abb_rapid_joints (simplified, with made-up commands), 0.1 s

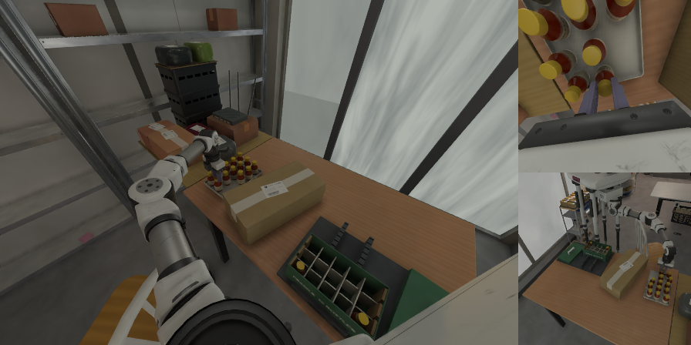R joints -23 91 99 57 84 83 31, 904 -55 85, 0 0 -100, -90 -44 0, 24. Torso joints 619. Base. Head -21 41. Camera 249 -29 669, 70 -26 -66, -35 -94 0
MoveAbsJ [-23.3,90.9,99.2,56.6,84.0,82.7,30.9], v10, fine, tool0;
g_MoveTo 23.9;
Set_torso [619.3];
Set_base [0.0,0.0,0.0];
Set_head [-20.5,41.3];

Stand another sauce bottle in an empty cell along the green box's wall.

MoveAbsJ [-24.1,95.1,97.0,58.1,81.9,86.6,30.4], v300, fine, tool0;
g_MoveTo 20.0;
Set_base [-0.2,0.1,0.0];
Set_head [-20.4,41.4];
